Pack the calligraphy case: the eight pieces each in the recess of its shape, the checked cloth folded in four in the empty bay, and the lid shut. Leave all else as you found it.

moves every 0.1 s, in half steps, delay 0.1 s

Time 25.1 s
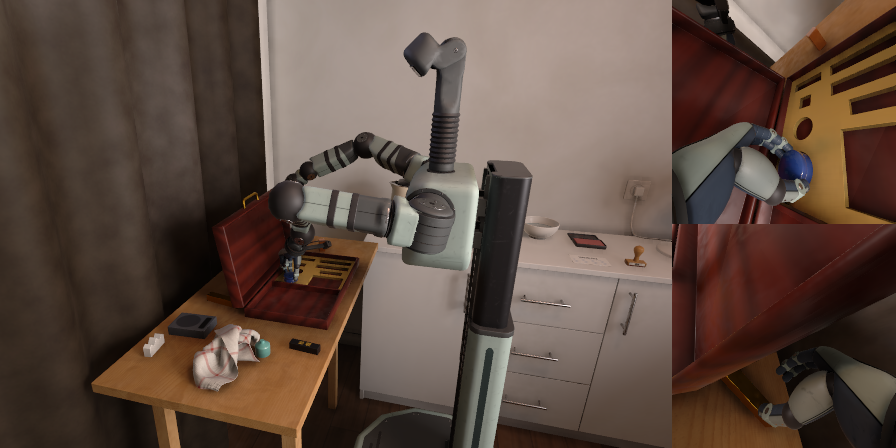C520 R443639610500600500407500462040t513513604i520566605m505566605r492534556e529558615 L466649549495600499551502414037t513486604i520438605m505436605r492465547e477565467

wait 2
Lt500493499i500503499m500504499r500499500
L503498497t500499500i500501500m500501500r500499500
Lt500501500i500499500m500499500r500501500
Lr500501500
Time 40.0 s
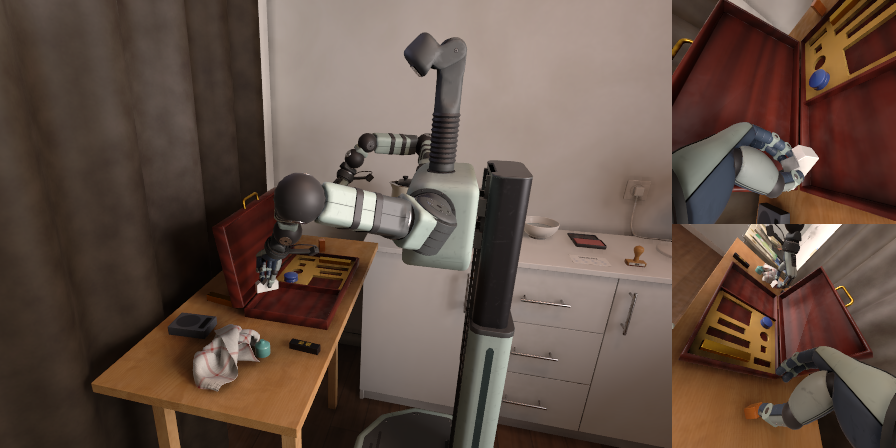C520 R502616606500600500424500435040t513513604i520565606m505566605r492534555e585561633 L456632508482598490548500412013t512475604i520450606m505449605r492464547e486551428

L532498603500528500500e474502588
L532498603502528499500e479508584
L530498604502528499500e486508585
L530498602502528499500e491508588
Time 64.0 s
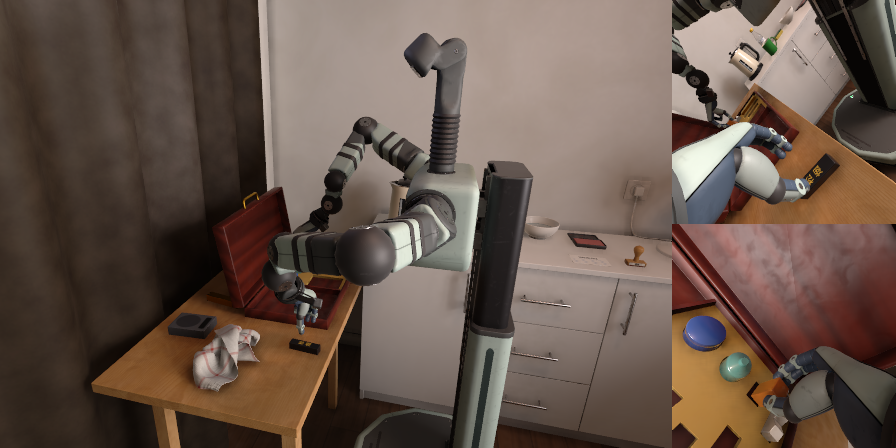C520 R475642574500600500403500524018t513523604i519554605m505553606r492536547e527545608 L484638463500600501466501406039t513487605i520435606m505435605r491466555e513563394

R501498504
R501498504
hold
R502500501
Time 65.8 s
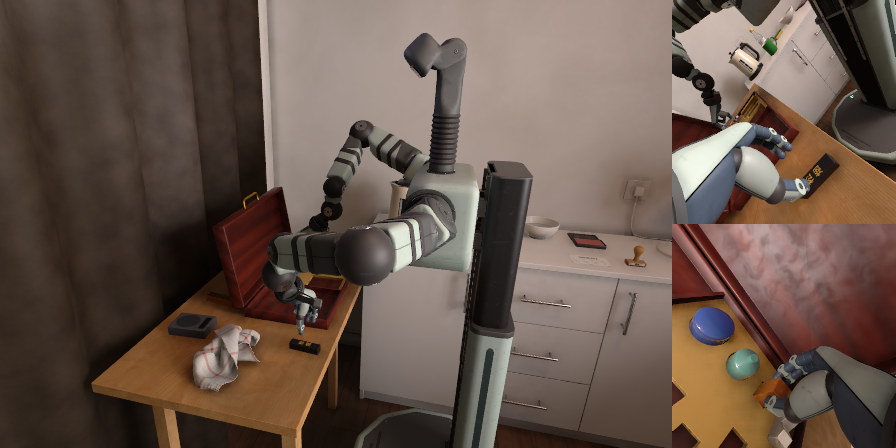C520 R474647574499600504402498520017t512523604i520553605m505553606r492536547e525547606 L484638463500600501466501406039t513487605i520435606m505435605r491466555e513563394

hold
hold
Rt501510497m500493497
hold
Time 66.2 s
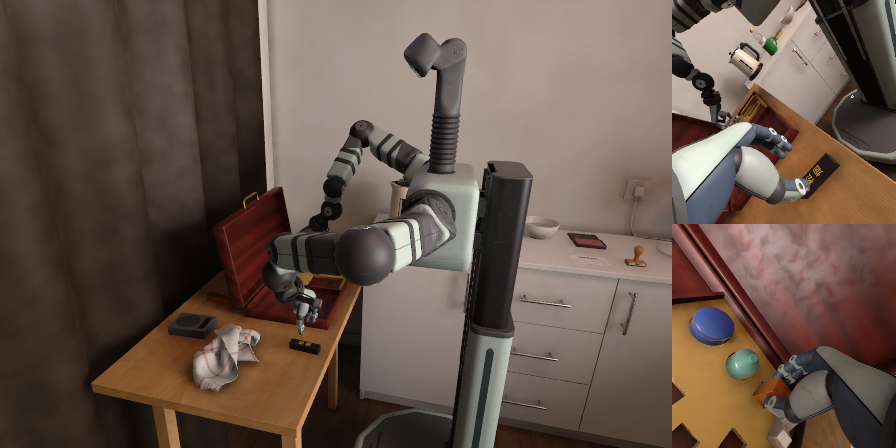C520 R474647574499600504402498520018t512523604i520553605m505553606r492536547e525547606 L484639463500600501466501406039t513487605i520435606m505435605r491466555e513563394

hold
Rt501510498m500494498
R502500499t501505499i500498499m500497499
Rt499500500i500501500m499500500
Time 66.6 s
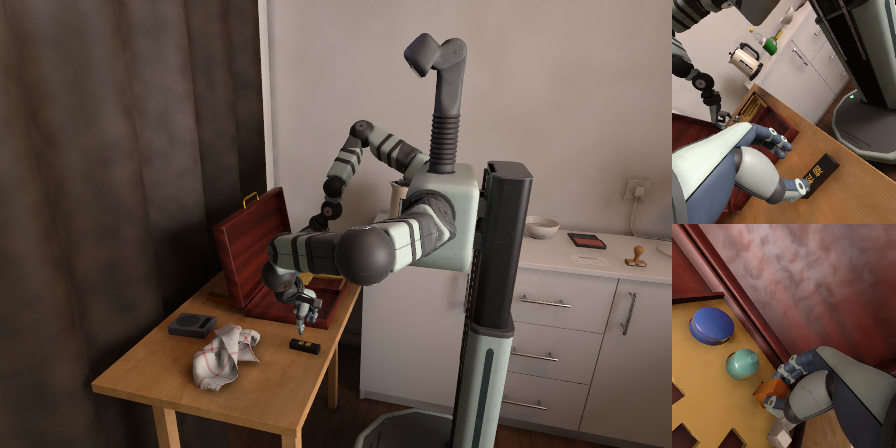C520 R474647574499600504402498520018t512523604i520553605m505553606r492536547e525547606 L484638463500600501466501406039t513487605i520435606m505435605r491466555e513563394

Rt500499500m500501500
Ri500501500m500501500
Rt500499500i500501500m500501500
Rt500498500i500502500m500502500
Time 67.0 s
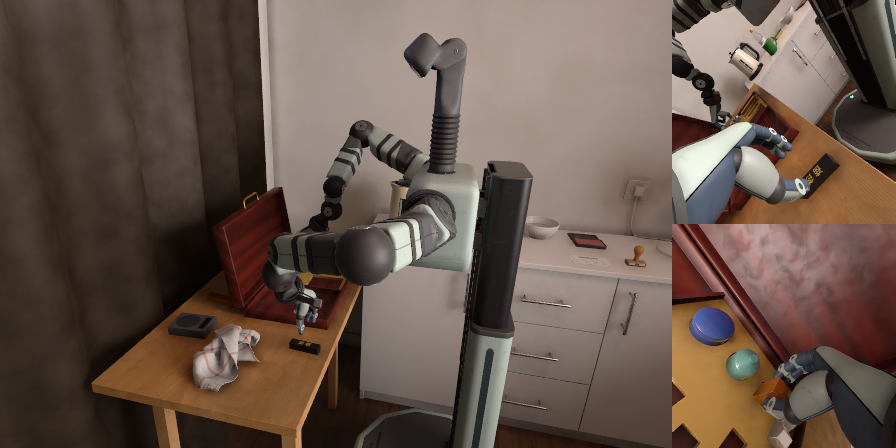C520 R474647574499600504402498520021t512521604i520555605m505555606r492536547e525547606 L484638463500600501466501406039t513487605i520435606m505435605r491466555e513563394

Ri500502500m500502500
Ri500502500
Rt501500500i500502500m500503499r500499504
Rm500502499r500498505
Rr500498506
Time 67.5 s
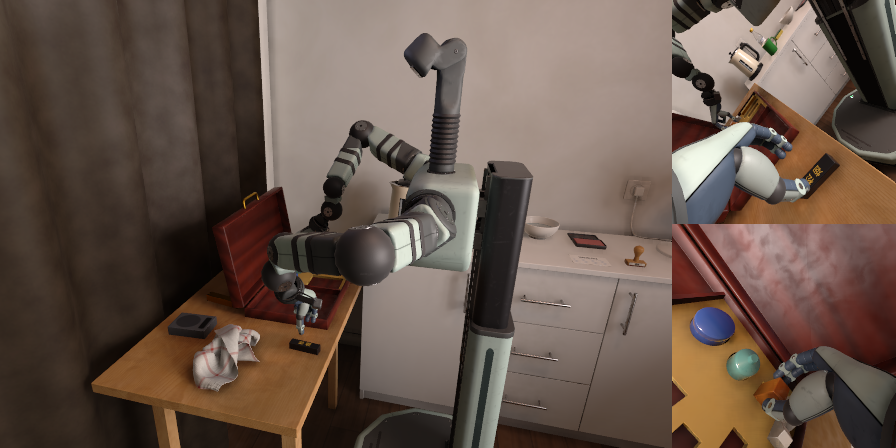C520 R474647574499600504402498520025t512520604i520557605m505557606r492536548e524547606 L484638463500600501466501406039t513487605i520435606m505435605r491466555e513563394

Rr500499504
Rr500499503
Rr500500502
Rt500499500i500501500m500501500
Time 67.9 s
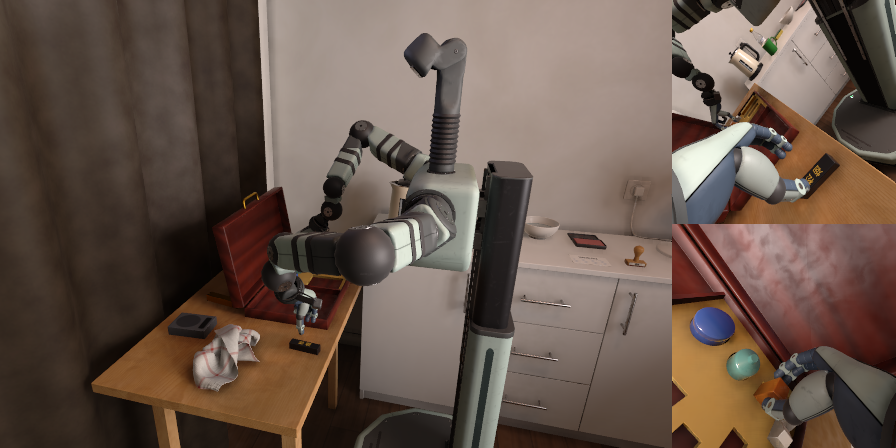C520 R474647574499600504402498520026t513520604i520558605m505559605r492534554e524547606 L484638463500600501466501406039t513487605i520435606m505435605r491466555e513563394

R502486501t500496500i500505500m500504500r500500501 L500510500
R504464501t500493500i500508500m500507500 L497528497
R512446499 L497538497
R526436495 L499540498
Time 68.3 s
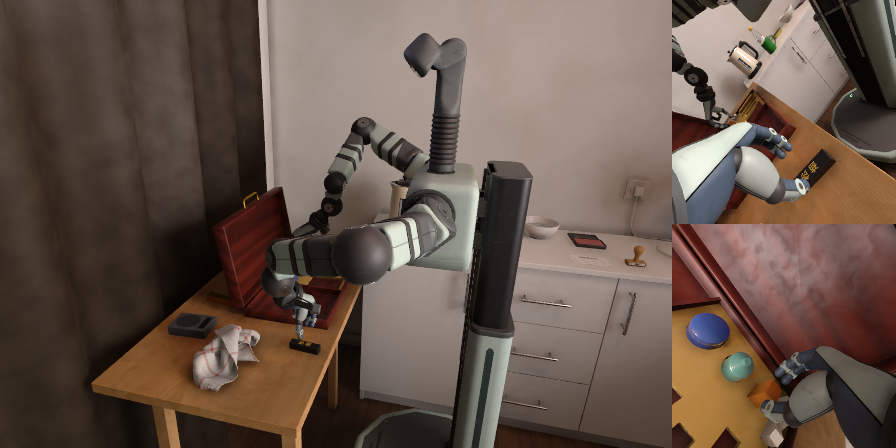C520 R475642574499600504402498520035t513516604i520563605m505563605r492534555e526545606 L483643463500600501466501406039t513487605i520435606m505435605r491466555e512563395

R548442501500498500500i500501500 L499538498
R569456517499496498500 L502534499i500501500m500501500
R566472528499486498500 L502522501t500496500i500505500m500504500
R544480532499474498500 L503508503t500495500i500506500m500505500
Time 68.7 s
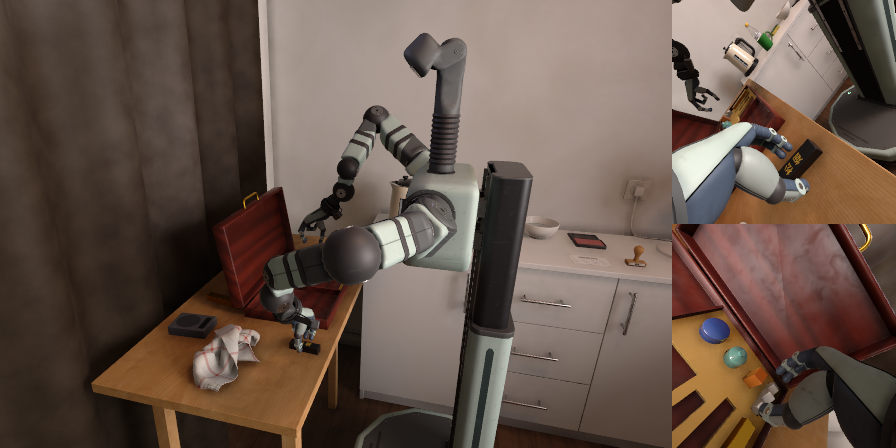C520 R485631575499600504401499517040t513513604i520566605m505566605r492534555e536536609 L483651462500600501466501406038t513486605i520436606m505436605r491466555e508564397

R528480536498466499500e600544579 Lt500495500i500506500m500505500
R523478537498462499500e604554571 L502498501t500495500i500506500m500505500
R524476541499462498500e603556557 Lt500495500i500506500m500505500
R527472545499462498500e598556542 Lt500495500i500506500m500505500
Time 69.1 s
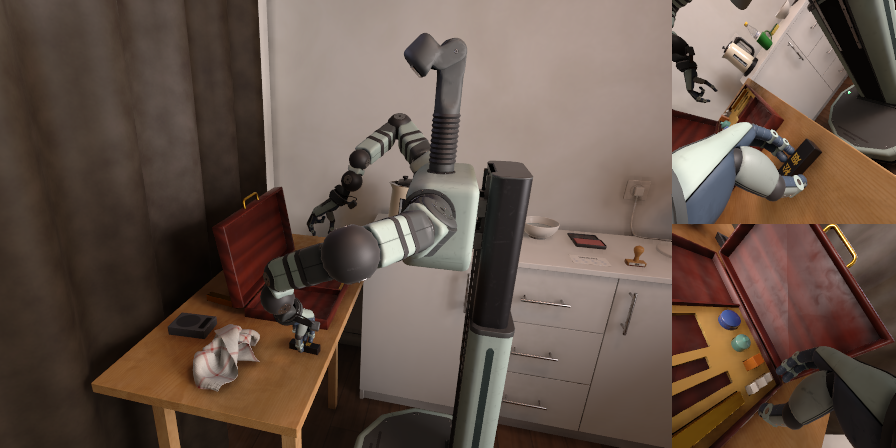C520 R491626583499600502400499491040t513513604i520566605m505566605r492534555e558543625 L483651463500600500466501406026t513481605i520443606m505442605r491466555e508564398

R527472547499462498500e587556530 Lt500495500i500507500m501505500
R526470549499462498500 Lt500495500i500507500m501505500
R525470547498462499500 Lt500500499i500502500m500505500
R525472545498462499500e538556510 Lt500498500i499503499m500501500
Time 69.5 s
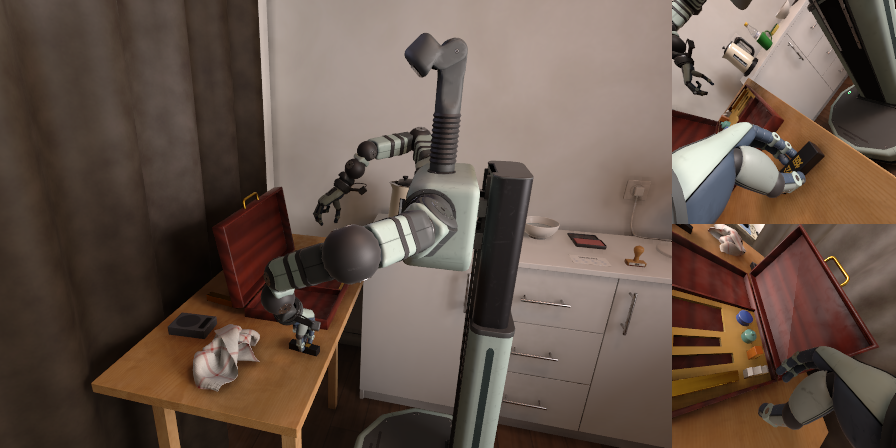C520 R496620593500600501407500463040t513513604i520566605m505566605r492534555e577556632 L483651463500600501466501406017t513478605i521448607m506447606r491466555e508564397

R522478542499464498500e521542507 Lt501492498i499506498m500503499
R520484536499464498500 Lt501485496i499508497m500504497r500500498
R516490529500470500500 Lt502482495i499509497m499506497
R515500525500482500500 Lr500500498
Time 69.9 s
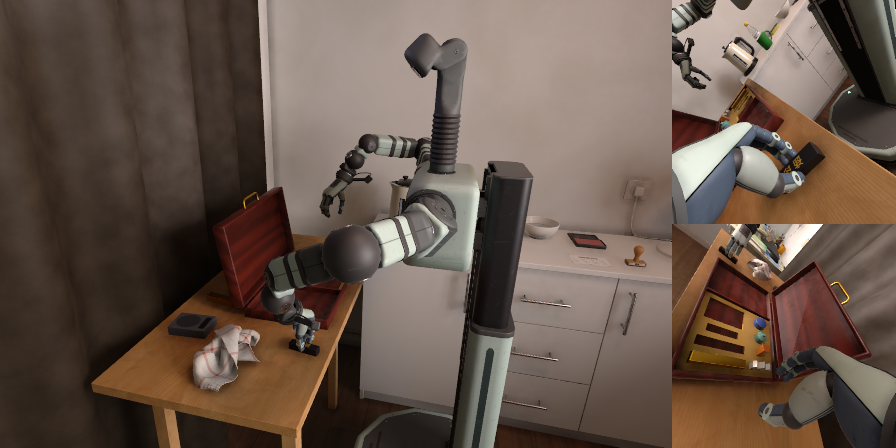C520 R501616602500600499420500440040t513513604i520566605m505566605r492534555e584565634 L483651463500600500466500406015t512477605i521450606m506448605r491466555e508564398

R513506517499492498500 Lr500500498
R506504509 Li498509497r500500498
Lt502484495r500500498
hold
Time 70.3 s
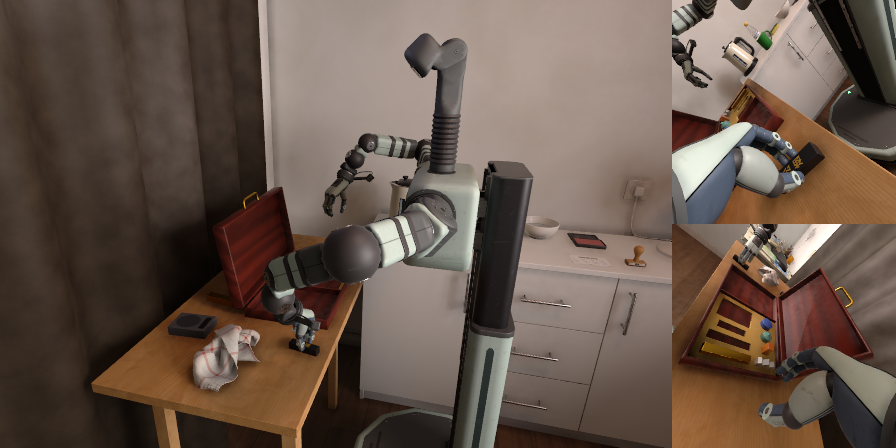C520 R502616605501600499424500435040t513513604i520566605m505566605r492534555e584566634 L483651463500600500466500406015t512477605i521450606m505448605r491466552e508564397

Lr500500498
hold
hold
R503498497 L502500501r500499498
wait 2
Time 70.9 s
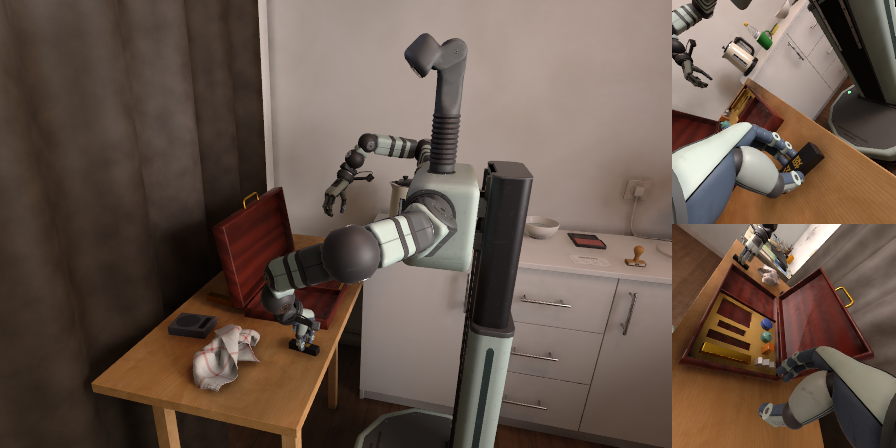C520 R502616605501600499424500435040t513513604i520566605m505566605r492534555e584566634 L483651463500600500466500406015t512476605i521450606m505448605r491465549e508564398

L502496499r500499498
L502478499
L502454501500498500500
L503432510
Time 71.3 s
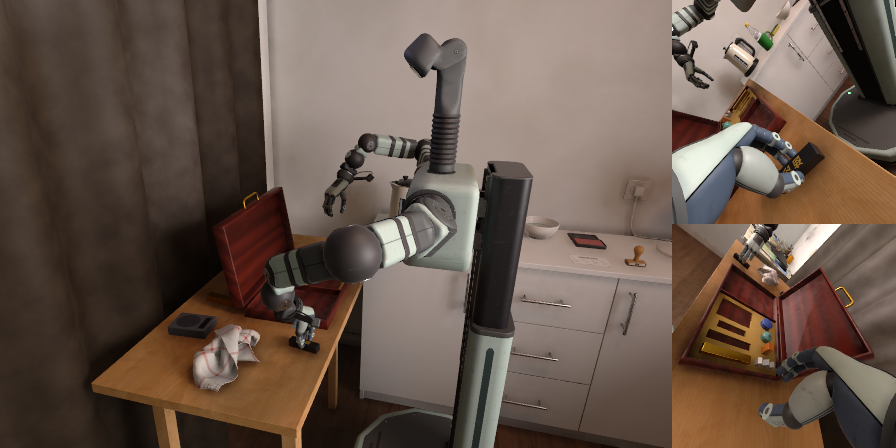C520 R502616605501600499424500435040t513513604i520566605m505566605r492534555e584566634 L483648463500600500466500406015t512476605i521450606m505448605r491464547e508564397

L506422523500498500500
L510440553
L514466583500498500500
L515486600
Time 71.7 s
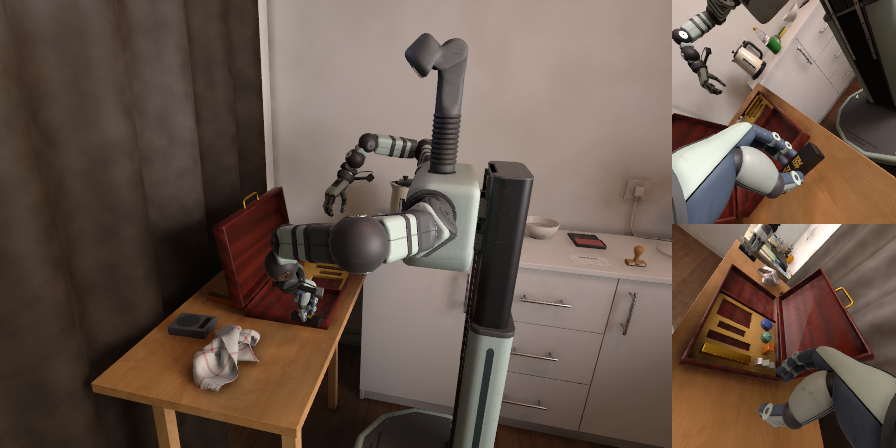C520 R503616605501600499424500435040t513513604i520566605m505566605r492534555e584566634 L484635472500600500468500405015t512476605i521450606m505448605r491464547e510559397

L516494604500498500500e435474565
L518498603500496500500
L519498601
L519498602502498499500
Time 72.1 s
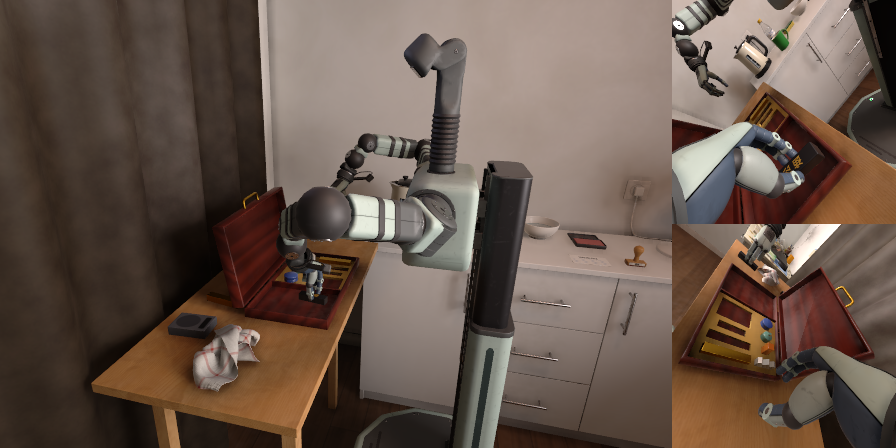C520 R502616605501600499424500435040t513513604i520566605m505566605r492534555e584566634 L487634494500600499470499405015t512476605i521450606m505448605r491464547e497552411

L518500603502498499500
L517500601
L517498601502498501500e461502593
L517498601502496501500
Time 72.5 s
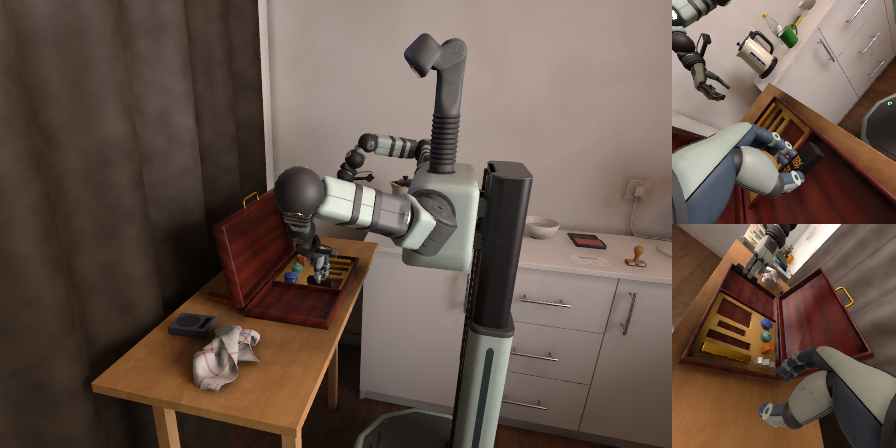C520 R502616605501600499424500435040t513513604i520566605m505566605r492534555e584566634 L491634517500600500471500404015t512476605i521450606m505448605r491464547e485549431

L518498599
L518498599500498500500
L516500599500498500500
L516504597e496514594
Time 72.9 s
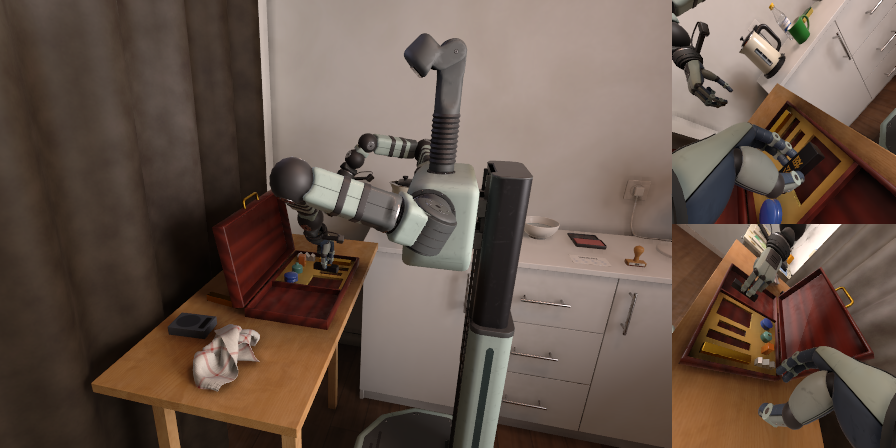C520 R502616605501600499424500435040t513513604i520566605m505566605r492534555e584566634 L495634539500600500473500404015t512476605i521450606m505448605r491464547e480549453

L514512591502498499500e499526589
L513528571e501532574
L509544549502498501500e501538558
L504548524e497542534
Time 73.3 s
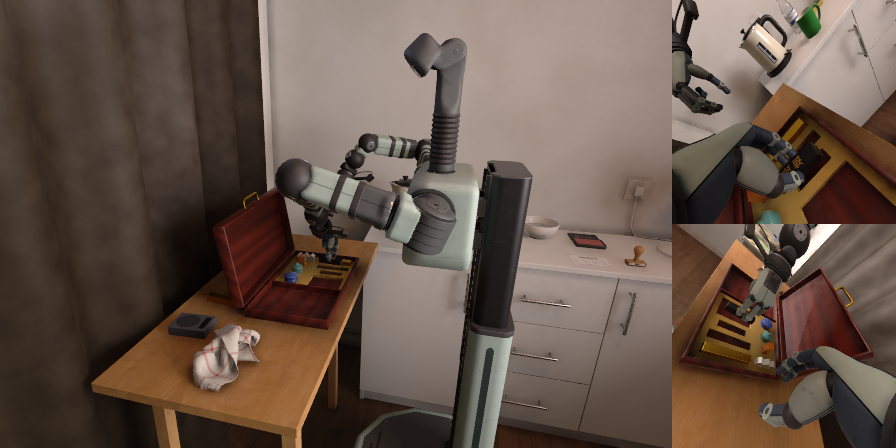C520 R502617605501600499424500435040t513513604i520566605m505566605r492534555e584566634 L498638558501600500474500403015t512476605i521450606m505448605r491464547e480554473

L503542505
L501524498
hold
hold
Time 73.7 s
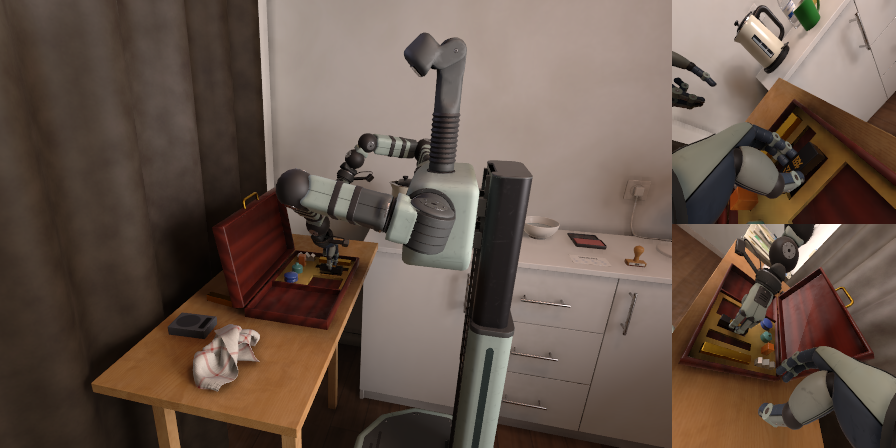C520 R502616605501600499424500435040t513513604i520566605m505566605r492534555e584566634 L498646560500600501474501403015t512476605i521450606m505448605r491464547e480560477

L501498498
hold
Lt503484495i498510496
L501498496
L501498496
hold
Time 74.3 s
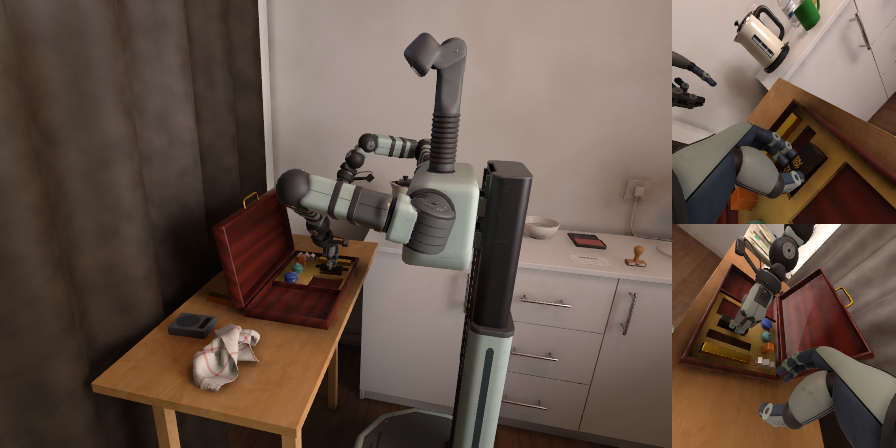C520 R502616605501600499424500435040t513513604i520566605m505566605r492534555e584566634 L498646560500600501474501403015t512476605i521450606m505448605r491464547e480560477

hold
L499500498500496500500
L498504499499492498500
L498506499499492498500
L498506501499494498500
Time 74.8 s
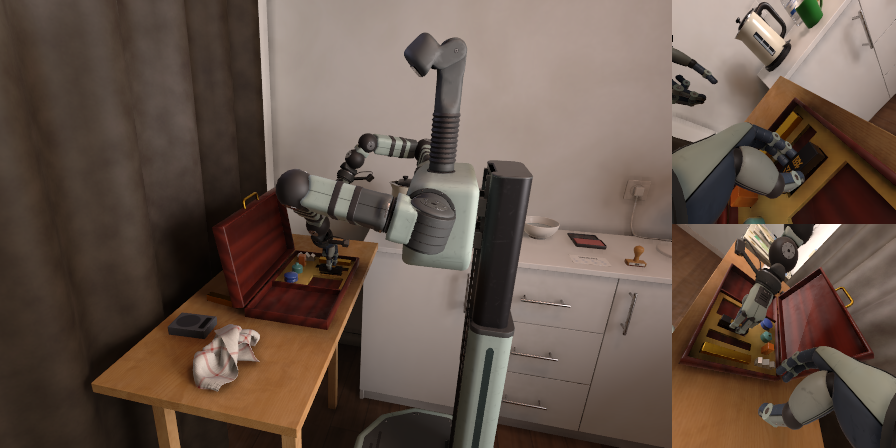C520 R502616605501600499424500435040t513513604i520566605m505566605r492534555e584566634 L497646560501600501477501403015t512476605i521450606m505448605r491464547e480561477

L500508500
L501508498
L503508497
L501508498
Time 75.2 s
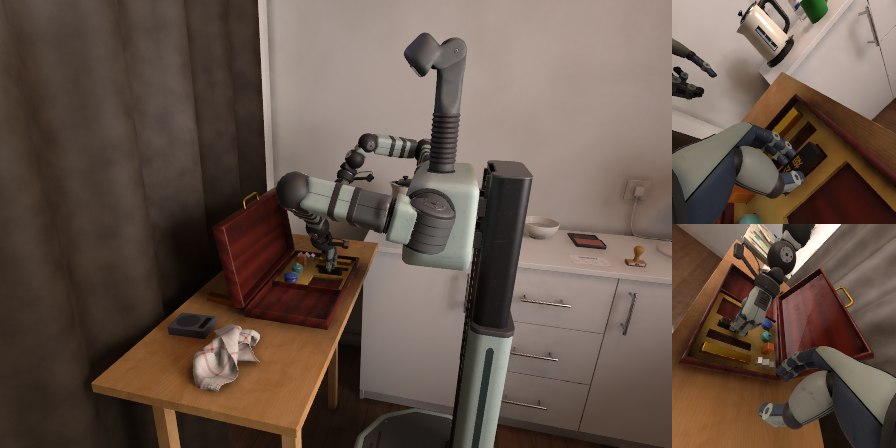C520 R502616605501600499424500435040t513513604i520566605m505566605r492534555e584566634 L497648560501600500480501402015t512476604i521450606m505448605r491464547e479562478

L501508498
L501508498
L501506498
L501498498
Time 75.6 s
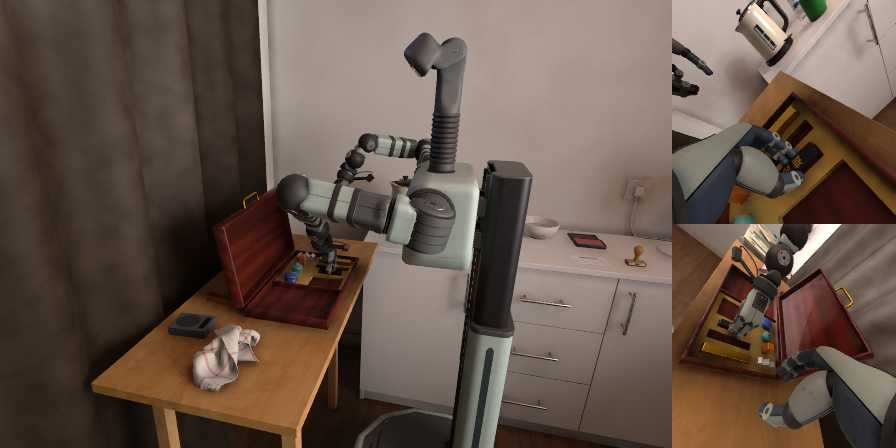C520 R502616605501600499424500435040t513513604i520566605m505566605r492534555e584566634 L497650560501600501480501402015t512477605i521450605m505448605r491464547e479563478

hold
hold
hold
hold
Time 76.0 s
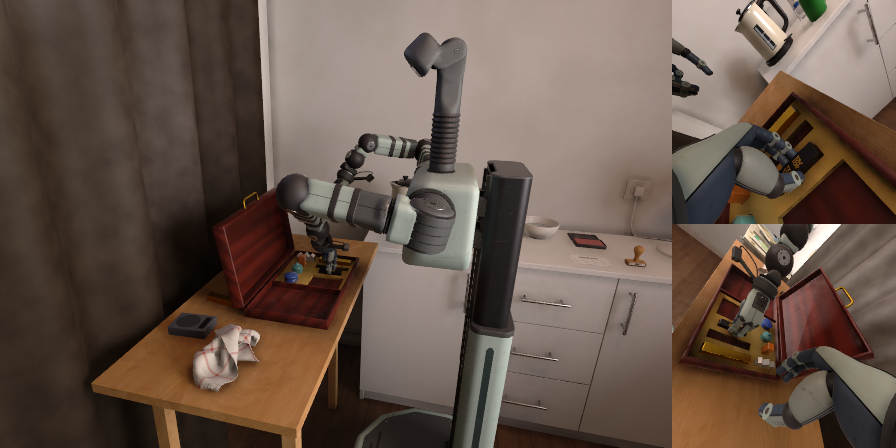C520 R502616605501600499424500435040t513513604i520566605m505566605r492534555e584566634 L497650560501600500480501402015t512477604i521450605m505448605r491464547e479563478

hold
Lt502487496i498508497m500505498
Lt501495499i499503499m500502499
Lt500501500i500499500m500499500
hold
Lt500501500i500499500m500499500
Li500499500m500499500
Lt500502500i500497500m500497500
Lt500503500
Lt500502500
Lt501500500i500497500r500501504
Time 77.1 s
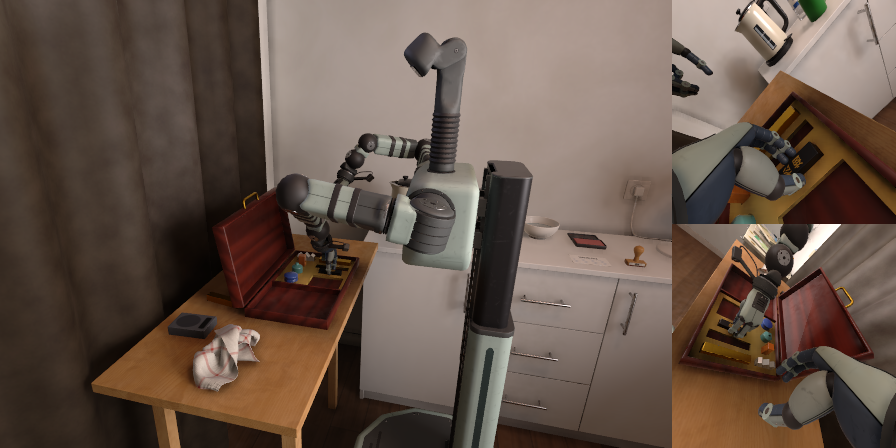C520 R502616605501600499424500435040t513513604i520566605m505566605r492534555e584566634 L497650560501600500480501402022t512480605i521446606m505445605r491464547e479563478

Lt501498500m500499500
Lr500501504
Li499499500r500501505
Lt500499500
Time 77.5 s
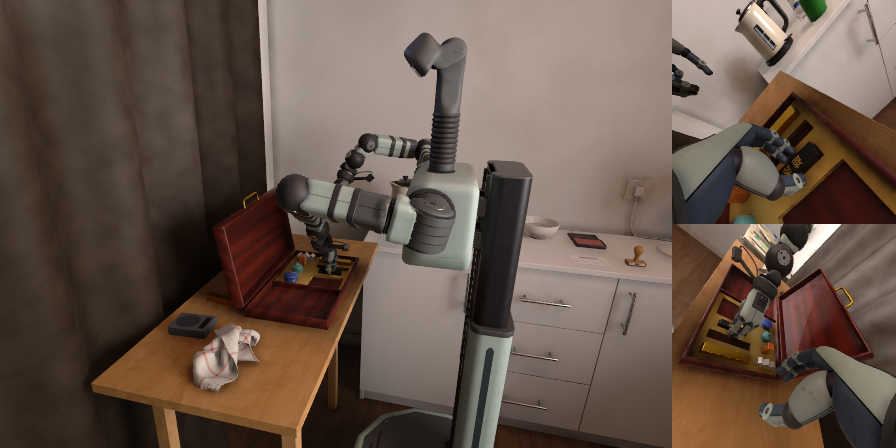C520 R502616605501600499424500435040t513513604i520566605m505566605r492534555e584566634 L497650560501600501480501402023t513479605i521443606m505443605r491465551e479563478

Lr500501504
L501496498
L501480498
L501460496t500501500i500499500m500499500
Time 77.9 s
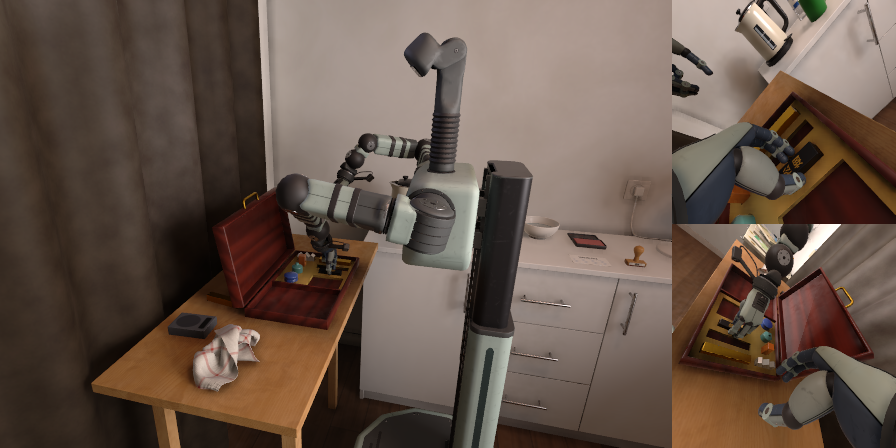C520 R502616605501600499424500435040t513513604i520566605m505566605r492534555e584566634 L497650560501600500480501402023t513479605i520443606m505443605r491466555e479563478

L495448483500496500500t500504500i500496500m500495500
L488444464500492500500t500508500i500492500m500492500
L477454438500488500500t500510500i500490500m500489500
L466470414500486500500t500512500i500489500m500489500
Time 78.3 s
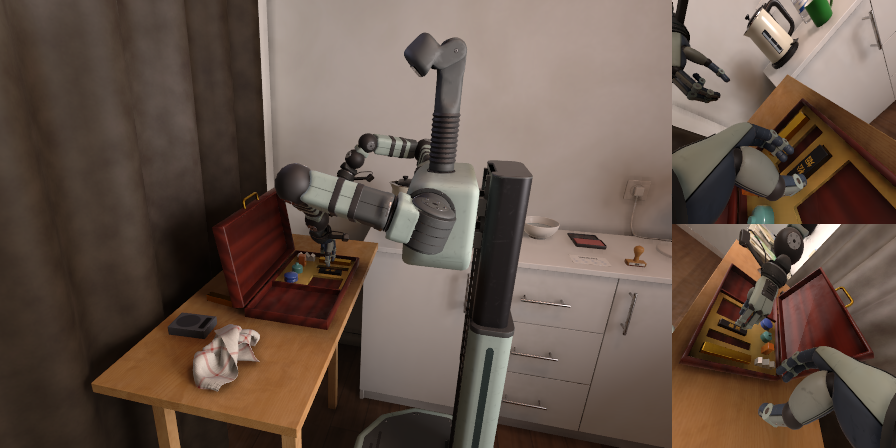C520 R502617605501600499424500435040t513513604i520566605m505566605r492534555e584566634 L496640557501600501483501402030t513482605i520439606m505439605r491466555e480555473

L463482402500486500500t500512500i500489500m500489500e499486403
L463486400500486500500t500512500i500488500m500489500e504492401
L463488402498486501500t500512500i500488500m500488500e511492402
L463488402498486501500t500512499i500488499m500488500e519494404
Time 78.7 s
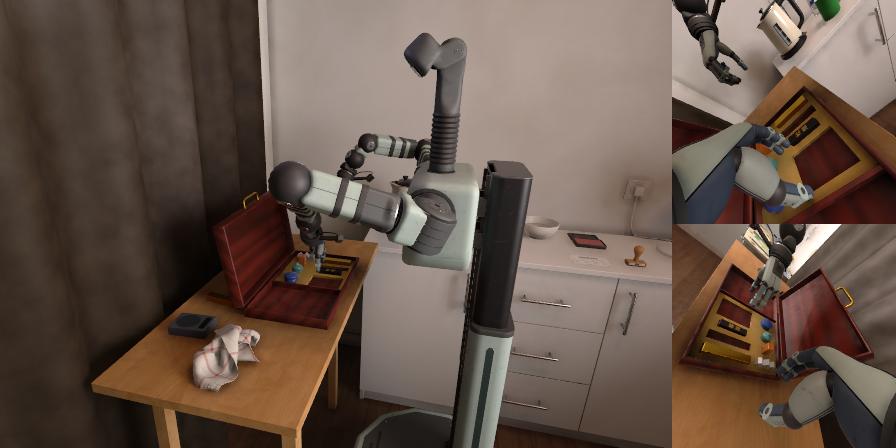C520 R502616605501600499424500435040t513513604i520566605m505566605r492534555e584566634 L487635537501600501494501400057t513495605i520426606m505426605r491466555e480551452

L463488402498488501500t500511499i500490499m500488500e527494400
L463486402500488500500i500493499e533500406
L463486400500486500500t500505499e539502409
L463488400498486501500e545506413
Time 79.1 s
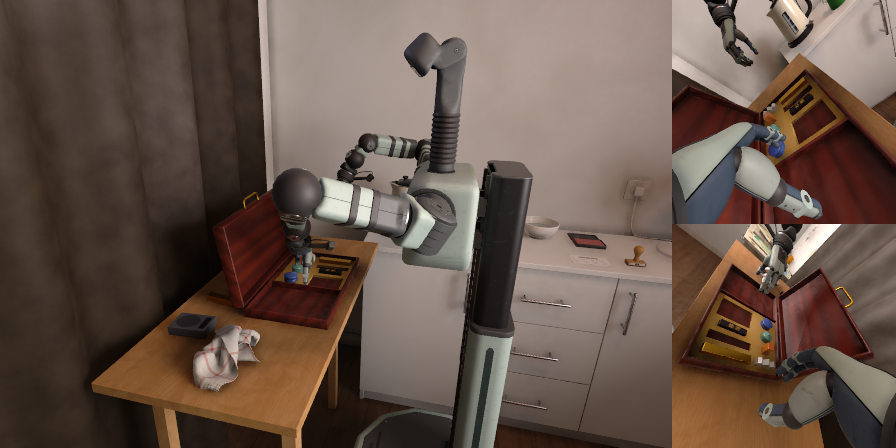C520 R502616605501600499424500435040t513513604i520566605m505566605r492534555e585566634 L479632516501600501504501400080t513509604i520412605m505412606r491466555e485550430

L461488403498488501500
L461486403500488500500
L461486403500488500500
L463488402498486501500
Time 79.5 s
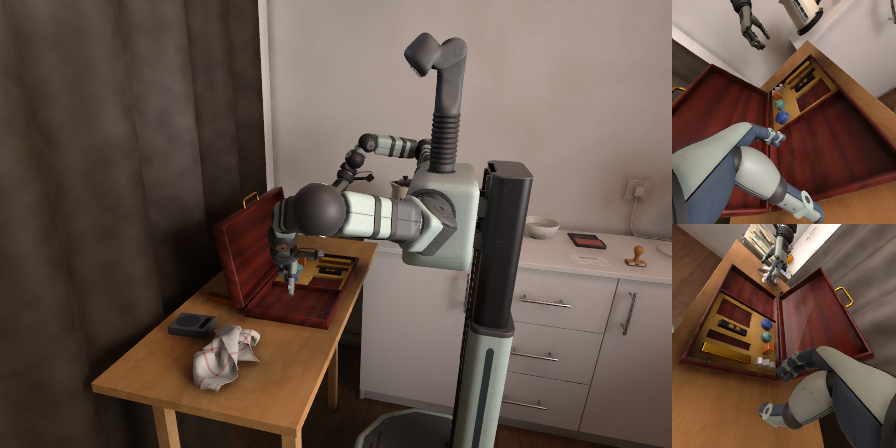C520 R502616605501600499424500435040t513513604i520566605m505566605r492534555e584566634 L470629495501600501514501401080t512511603i520413605m505410605r491466555e496552411

L463488402498486501500
L464488404500488500500
L461486403500488500500
L461486403498486501500
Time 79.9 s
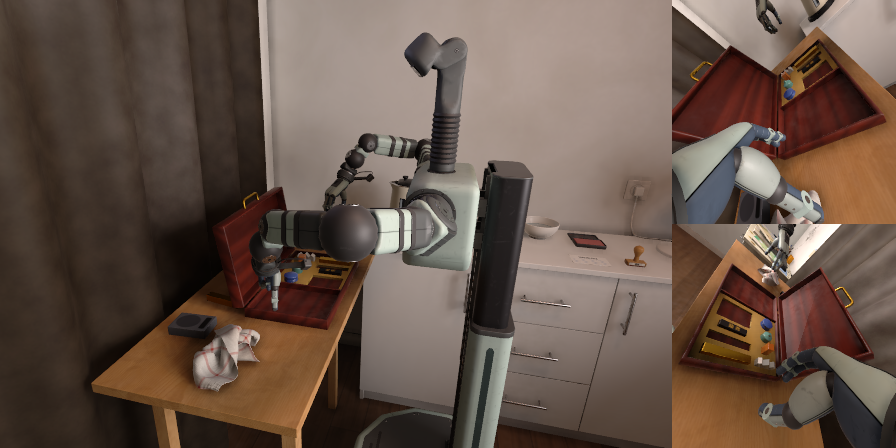C520 R502616605501600499424500435040t513513604i520566605m505566605r492534555e584566634 L462627473501600501523501403080t513511603i520413605m505410605r491466555e508557399

L462488405498486501500
L464488404498486501500
L463486402498488501500e515518488
L461486403498488501500
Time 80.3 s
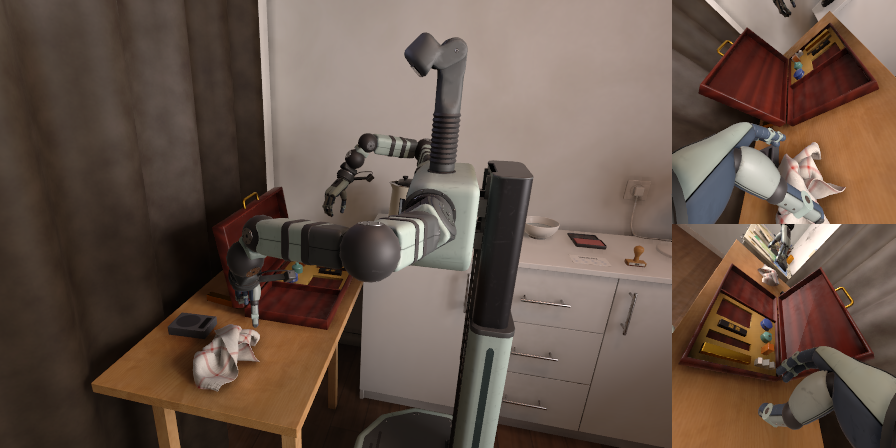C520 R502616605501600499424500435040t513513604i520566605m505566605r492534555e584566634 L453624452501600501533500406080t513511603i520413605m505410605r491466555e515561393

L464490406498486501500
L466494414499484502500
L476506434498488501500
L485516459498492501500
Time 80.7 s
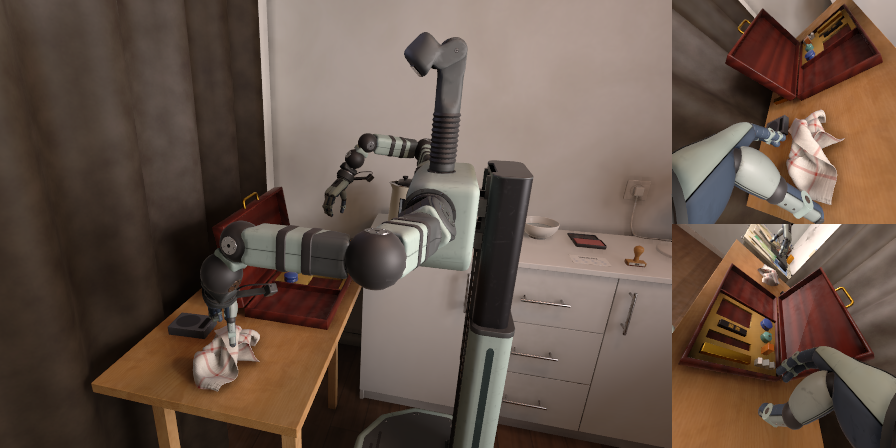C520 R502616605501600499424500435040t513513604i520566605m505566605r492534555e584566634 L445622432500600500543500410080t513511603i520413605m505410605r491466555e517563392

L493512481
hold
hold
hold
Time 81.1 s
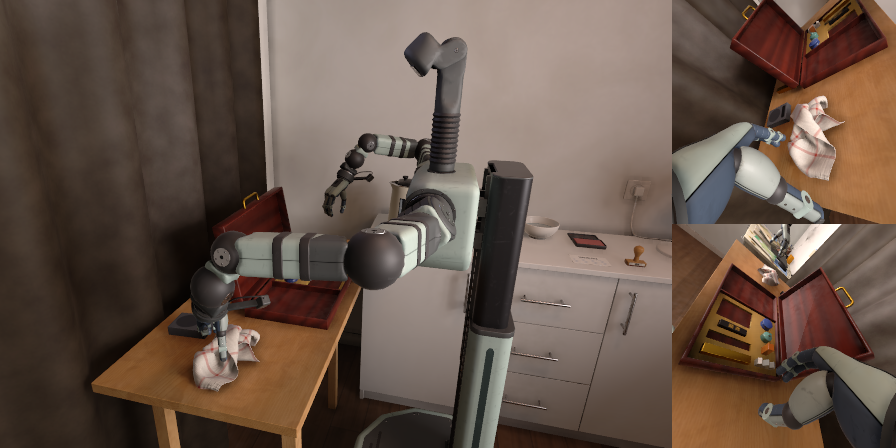C520 R502616605501600499424500435040t513513604i520566605m505566605r492534555e584566634 L443625426500600500546500411080t513511603i520413605m505410605r491466555e516563392

hold
L502498501
L503498503
hold
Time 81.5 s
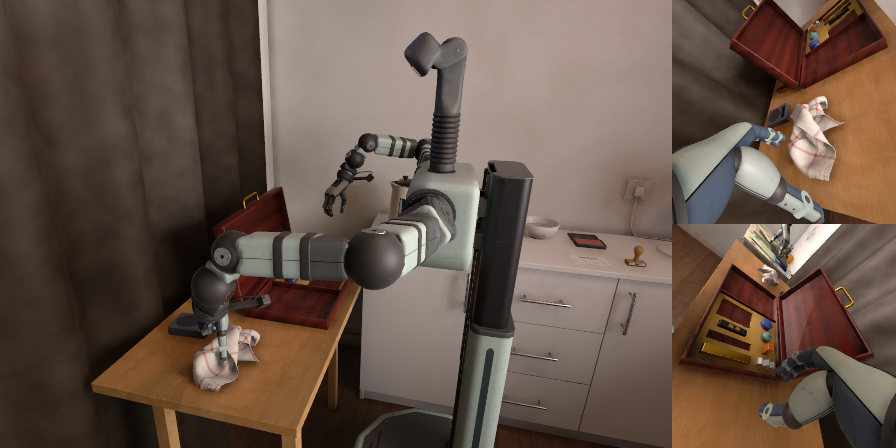C520 R502616605501600499424500435040t513513604i520566605m505566605r492534555e584566634 L443625426500600500546500411080t513511603i520413605m505410605r491466555e516563392

hold
hold
B500501498
B498505491
B495512478
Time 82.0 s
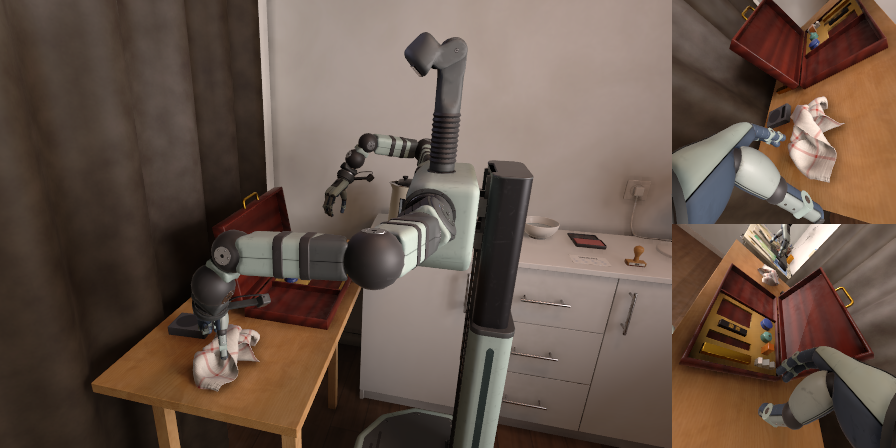C520 R503616605501600499424500436040t513513604i520566605m505566605r492534555e585566634 L442625427500600500546500411080t513511603i520413605m505410605r491466555e516563392

B493520465
L505500495 B491527454
L503502495502500499500 B489532445
B487537436
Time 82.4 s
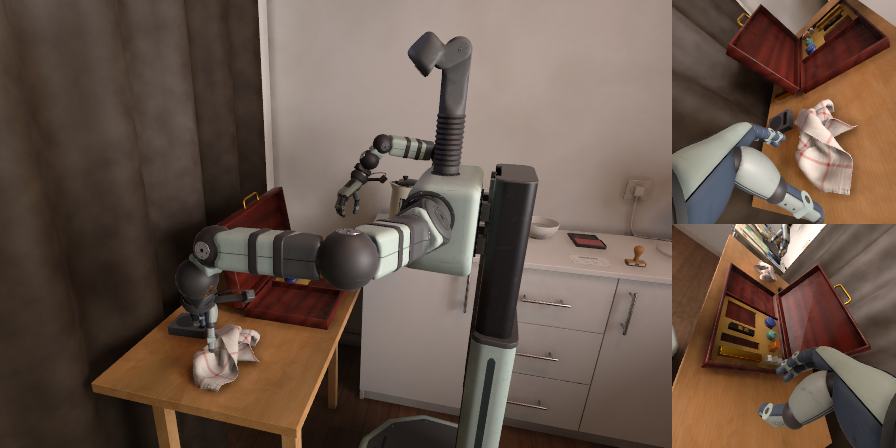C520 R516616603500600499417500445040t513513604i520566605m505566605r492534555e598566624 L435624434500600500535500406080t513511603i520413605m505410605r491466555e506564391

B487540430
B487542426
B486543425
B486543425
